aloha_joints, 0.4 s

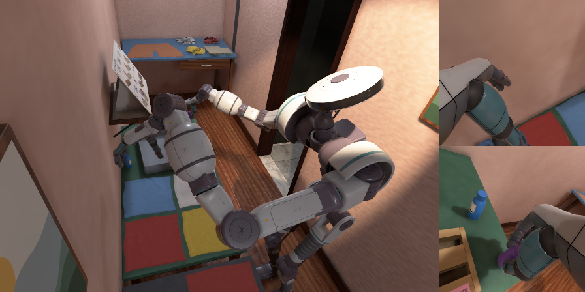R joints 5 51 46 80 41 -68 10, 428 -951 68, 0 0 -100, 69 -73 0, 23, tips 21 36 153, 30 80 154, 5 80 154. L joints 101 9 -53 89 41 -108 56, 784 -102 446, 0 0 -100, -100 0 0, 119, tips 22 14 152, 30 -130 154, 6 -130 154. Torso joints 496. Base. Camera 758 682 1110, -26 -74 -62, -96 28 7
[1.758, 0.162, -0.920, 1.559, 0.707, -1.884, 0.972, 1.00, 0.022, 0.014, 0.152, 0.030, -0.130, 0.154, 0.006, -0.130, 0.154, 0.095, 0.884, 0.810, 1.400, 0.707, -1.183, 0.174, 0.19, 0.021, 0.036, 0.153, 0.030, 0.080, 0.154, 0.005, 0.080, 0.154, 0.496, 0.000, 0.000, 0.000]

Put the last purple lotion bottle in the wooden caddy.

[1.759, 0.162, -0.919, 1.559, 0.708, -1.885, 0.972, 1.00, 0.022, 0.014, 0.152, 0.030, -0.130, 0.154, 0.006, -0.130, 0.154, 0.063, 0.911, 0.862, 1.504, 0.719, -1.288, 0.227, 0.07, 0.022, 0.050, 0.149, 0.029, 0.070, 0.152, 0.006, 0.076, 0.152, 0.496, 0.000, 0.000, 0.000]
